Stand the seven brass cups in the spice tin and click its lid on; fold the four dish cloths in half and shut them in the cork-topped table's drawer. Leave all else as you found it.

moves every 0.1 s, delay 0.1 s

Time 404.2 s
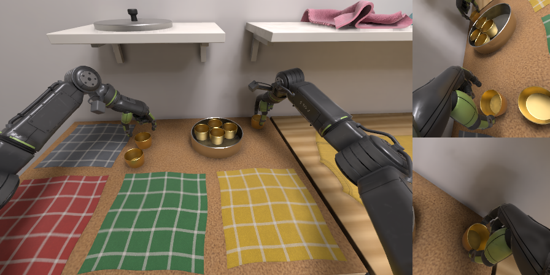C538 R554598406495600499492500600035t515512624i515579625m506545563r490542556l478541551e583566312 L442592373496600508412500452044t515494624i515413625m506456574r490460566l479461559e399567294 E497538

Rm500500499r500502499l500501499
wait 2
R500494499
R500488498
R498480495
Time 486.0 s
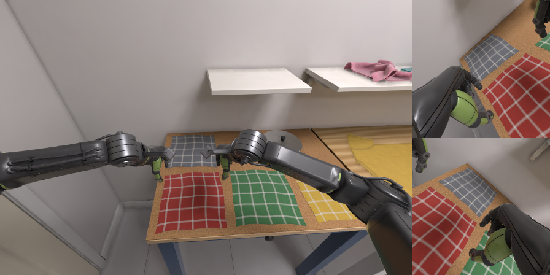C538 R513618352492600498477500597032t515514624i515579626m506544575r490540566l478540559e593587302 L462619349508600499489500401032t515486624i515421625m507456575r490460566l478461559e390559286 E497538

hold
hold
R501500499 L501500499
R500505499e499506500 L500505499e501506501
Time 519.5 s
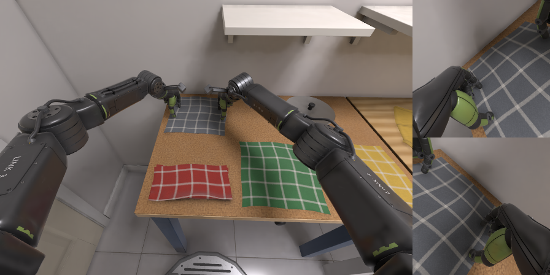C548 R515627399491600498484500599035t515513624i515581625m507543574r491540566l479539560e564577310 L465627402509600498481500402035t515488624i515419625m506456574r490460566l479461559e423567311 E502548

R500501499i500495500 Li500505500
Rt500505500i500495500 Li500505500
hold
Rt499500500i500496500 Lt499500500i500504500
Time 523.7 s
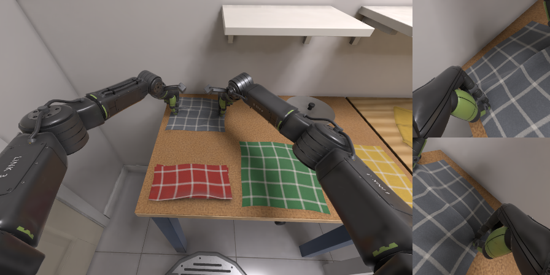C548 R515626399491600499484500599000t515533624i517548624m507545563r490543556l478542551e564577311 L465627402509600498481500402000t515469624i518459622m507455563r490458556l478459551e423567312 E502548

hold
L501498500
L501494500
L501490499
L500488498i501506497
L500488499
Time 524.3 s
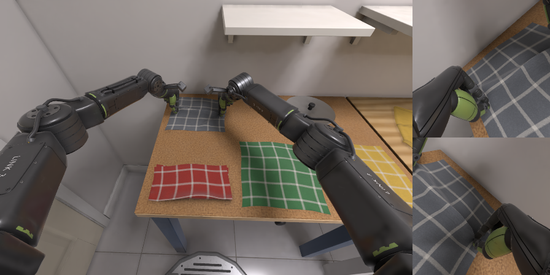C548 R515626399491600499484500599000t515533624i517547624m507545563r490543556l478542551e564577310 L465625402509600498481500402000t515468624i518458622m507455563r490458556l478459551e422566311 E502548

L501490499
Li500503498
hold
L500499499t501494499i500501500m500499499r500499499l500499499
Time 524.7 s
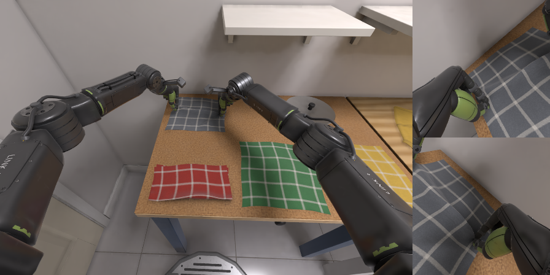C548 R515626399491600499484500599000t515533624i517547624m507545563r490543556l478542551e564577310 L465622402509600498481500402000t515467624i518457623m507455563r490458556l478459551e422565311 E502548

Lt501499500i500497501m500500501r500500501l500500501
Lt500504501i498487503m500501511r500502509l501503508
Lt500515500i498475502l501503508
L501499500t500518500i498470501
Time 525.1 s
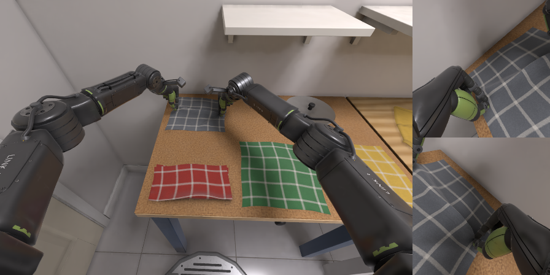C548 R515626399491600499484500599000t515533624i517547624m507545563r490543556l478542551e564577310 L465622402509600498481500402000t515468624i517448625m507456568r490459561l479460555e422565311 E502548

L501499501499501501500t500513500i499479500m500500503r500501503
Lr500500502l500500501
L501498500r500500501
L501498501
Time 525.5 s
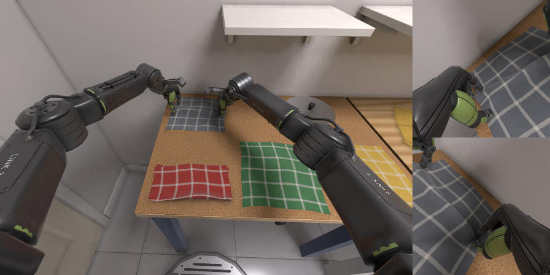C548 R515626399491600499484500599000t515533624i517547624m507545563r490543556l478542551e564577310 L465622402508600497480499402028t515483624i515423626m507456574r490460566l478461559e423565312 E502548

L501498501499500500500
L501499500
L501499500
hold
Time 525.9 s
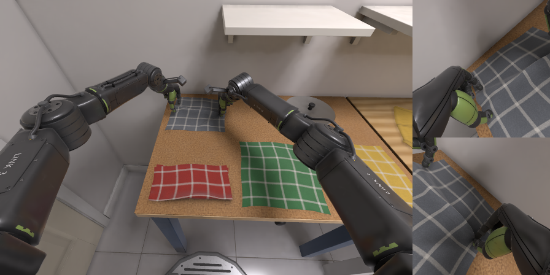C548 R515626399491600499484500599000t515533624i517547624m507545563r490543556l478542551e564577310 L465622403508600496480498402029t515483624i515423626m507456574r490460566l478461559e425565312 E502548

L501499500
hold
hold
hold
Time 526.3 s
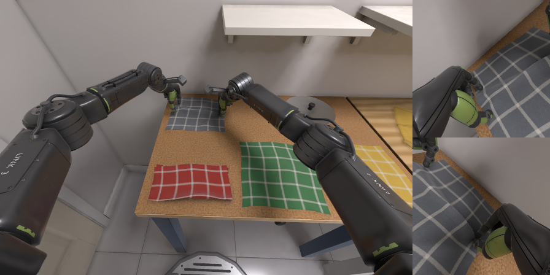C548 R515626399491600499484500599000t515533624i517547624m507545563r490543556l478542551e564577310 L465622404508600496480498402029t515483624i515423626m507456574r490460566l478461559e426565312 E502548

L500501500
L501504501
L501506501
L501506500
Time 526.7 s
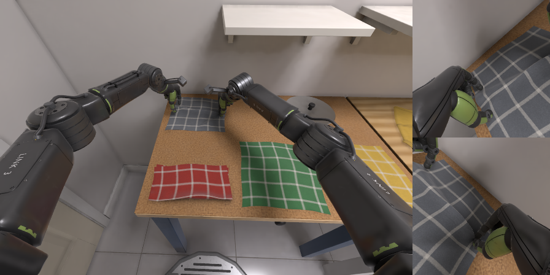C548 R515626399491600499484500599000t515533624i517547624m507545563r490543556l478542551e564577310 L466624404508600496480498402029t515483624i515423626m507456574r490460566l478461559e427566313 E502548

L500506499
L501505499
L501505499
L501504499
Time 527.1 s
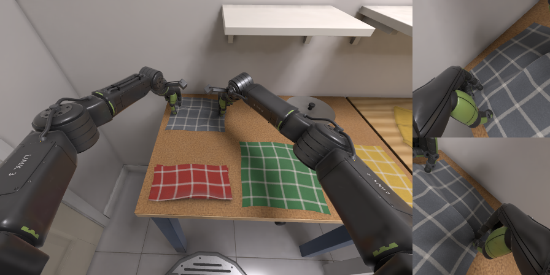C548 R515626399491600499484500599000t515533624i517547624m507545563r490543556l478542551e564577310 L466627405508600496480498402029t515483624i515423626m507456574r490460566l478461559e428567313 E502548

L500502498
L500502498499500500500
hold
hold
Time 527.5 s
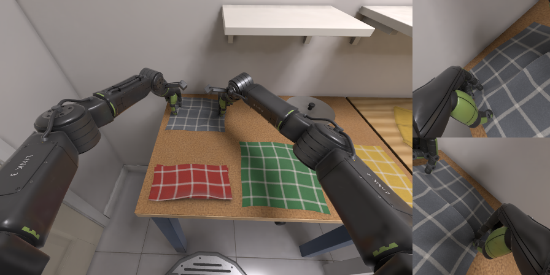C548 R515626399491600499484500599000t515533624i517548624m507545563r490543556l478542551e564577311 L466627405509600496480498402028t515483624i515423626m507456574r490460566l478461559e429568313 E502548

Lt500494500i499505500
hold
Li500505500
Lt500496500i500507500
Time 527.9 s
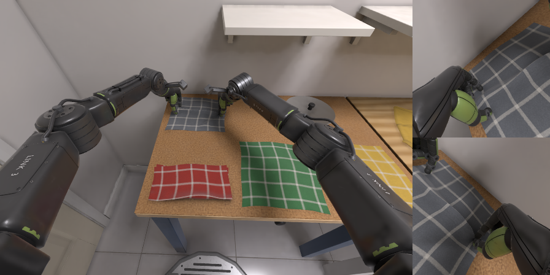C548 R515626399491600499484500599000t515533624i517547624m507545563r490543556l478542551e564577310 L466627405509600496480498402023t515478624i514425626m507456574r490460566l478461559e429568313 E502548

R501501499500500499500 Lt500497500
Lt500494499i501509498
Lt502478494i504526493m500500498r500500498l501500498
R501501498 Lt504466487i506538486m500500497r500500497
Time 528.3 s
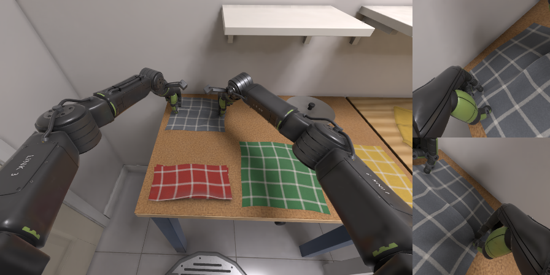C548 R515626399491600499484500599000t515533624i517547624m507545563r490543556l478542551e563577311 L466628405509600496480498402010t515470623i516433624m507456573r490460565l478461559e429568313 E502548

Lt503473489i504529488m500500497l501499497
Lt501487495i501512495m500500497r500500497
Lt500494499i499506499m500500497r500500497l501500498
Lt499499500i496501500m500500497l500500498
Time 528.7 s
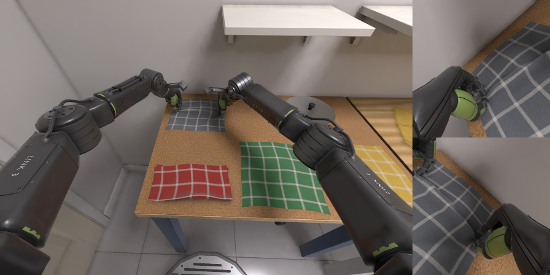C548 R515626399491600499484500599000t515533624i517547624m507545563r490543556l478542551e564577310 L466628405508600495480497402000t515460621i518445622m507456569r490460562l479460556e429568313 E502548

Lt501501501i499500501m500500497r500500497l500500498
Lt501499501i499501500m500500497l500500498
Lt501498500i500502500m500500497r500499497l500499498
Lt501496499i500503499m500500497l500499498
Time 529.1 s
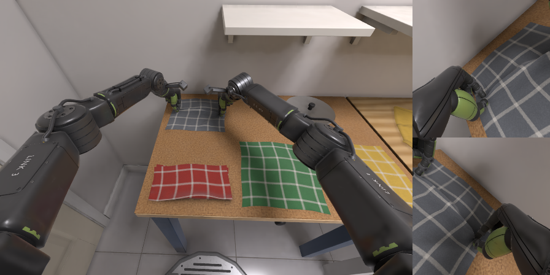C548 R515626399491600499484500599000t515533624i517548624m507545563r490543556l478542551e564577310 L466628405508600496480497402000t515461622i517445623m507456566r490460559l479460554e429568313 E502548

Lt501496499i500504499r500499498l500499498
Lm500499498r500499498
Ll500499499
Lt501495499r500499499
L500499498r500498499
R501498498 L500497498
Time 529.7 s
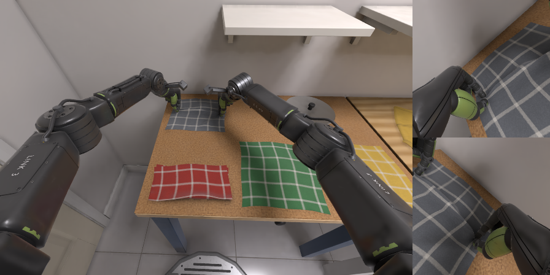C548 R515626399491600499484500599000t515533624i517548624m507545563r490543556l478542551e564577310 L466628405508600496480497402000t515460622i517445623m507455563r490458556l478458551e429568313 E502548

R501496498 L500494498i501505499
R501493498 L500491498501500500500
R501491498 L500490497t501495498e497493501
R500490498 L500491496501500500500t501494498i500506498
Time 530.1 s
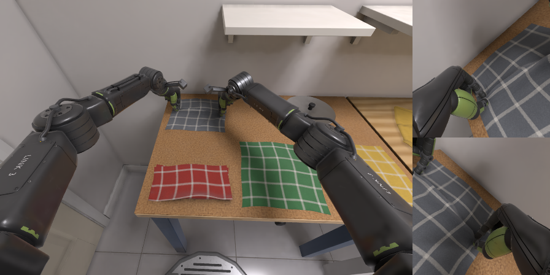C549 R515625398492600498484500599000t515534624i517547624m507545563r490543556l478542551e564576310 L465626404508600496480498402000t515461623i517446624m507455563r490457556l478458551e428567312 E502548

R500491498 L500491497
R500492499 L501492497i501506498
R501492499 L501492497501500500500
R501492498 L500492497t501493498
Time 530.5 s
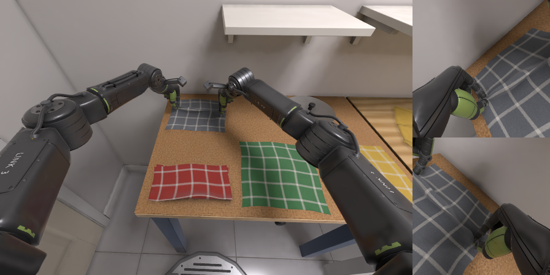C548 R515622399492600499484500599000t515534624i517547624m507545563r490543556l478542551e565575311 L465623404508600497480498402000t515461623i517446624m507455563r490457556l478458551e425564312 E502548

R501491498 L499491497
R500492498 L500491497
R500492498 L501492498
L501495498
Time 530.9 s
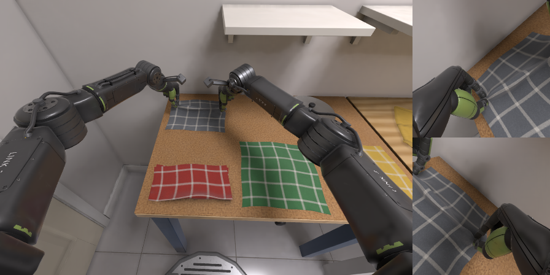C548 R515619398492600499484500599000t515534624i517547624m507545563r490543556l478542551e566573311 L465620403508600498480499402000t515461623i517446624m507455563r490457556l478458551e423562312 E502548

L501497498501500500500
R500499499
hold
hold
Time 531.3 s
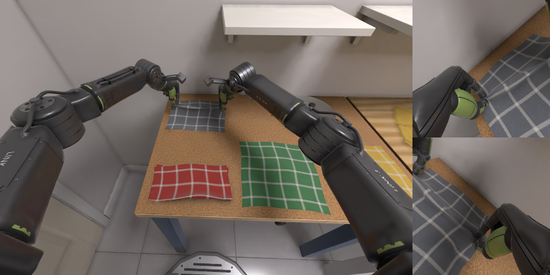C548 R515618398492600499484500599000t515534624i517547624m507545563r490543556l478542551e566573311 L465619403508600498480500402000t515461623i517446624m507455563r490457556l478458551e423562312 E502548

hold
R501496497 L500496496
R500492494 L500492493
R501487492 L500488490
R501485491 L500485489
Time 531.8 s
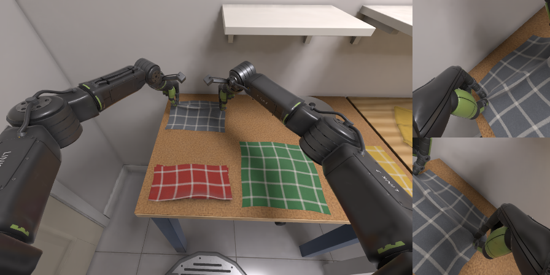C549 R515616397492600499484500599000t515534624i517547624m507545563r490543556l478542551e568573311 L465617401508600498481500402000t515461623i517446624m507455563r490457556l478458551e420561311 E502548

R501484490 L500484488
R500484490 L500484488
R500484490 L500485488
R500485489 L500485487
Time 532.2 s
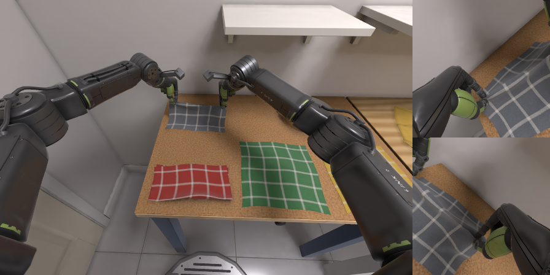C548 R515610394492600499484500599000t515534624i517547624m507545563r490543556l478542551e572571311 L465611397508600499481500402000t515461623i517446624m507455563r490457556l478458551e415558309 E502548

R500485488 L500485486
R500485487e505500499 L500485485
R500485486 L500485485
R501486486e503500500 L500486484e490490495
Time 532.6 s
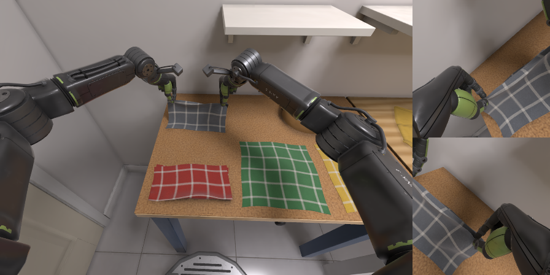C548 R515605390492600499484500599000t515534624i517547624m507545563r490543556l478542551e574570310 L465606392508600499481500402000t515461623i517446624m507455563r490457556l478458551e411555307 E502548

R500485485e507496499 L500486483
R499487484 L499486483
R500489483 L500489482499500500500
R500490483 L500489482
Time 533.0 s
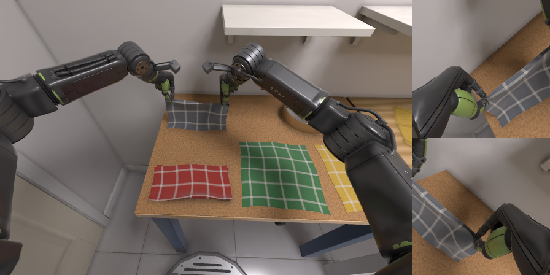C548 R515599384492600499484500599000t515534624i517547624m507545563r490543556l478542551e578569309 L465600386508600499481500402000t515461623i517446624m507455563r490457556l478458551e406552304 E502548

R500494483 L500493482
R500498483 L500497481
R500502483 L500500481
R501505483 L500502482e491497493
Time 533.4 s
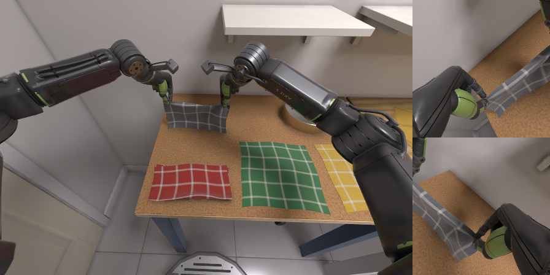C548 R515597376492600499484500599000t515534624i517547624m507545563r490543556l478542551e583570308 L465598377508600498481500402000t515461623i517446624m507455563r490457556l478458551e400551300 E502548

R500507483500500501500 L500504482500500500500
R500508485501500501500 L500506483
R500507486 L500507484501500500500
R500509487501500500500 L500509485
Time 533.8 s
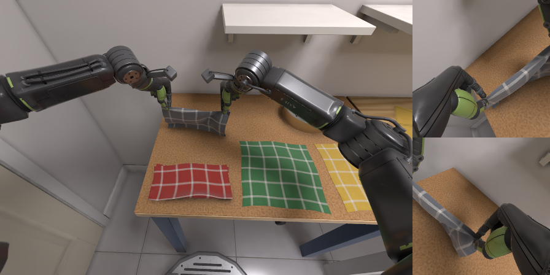C548 R515600369491600500484498599000t515534624i517547624m507545563r490543556l478542551e587572306 L465599370508600499481500402000t515461623i517446624m507455563r490457556l478458551e396550297 E502548

R500509488 L500509486501500499500
R500509488501500500500 L500509487502500499500
R500510488502500500500 L500509488
R500510488 L500510487501500500500
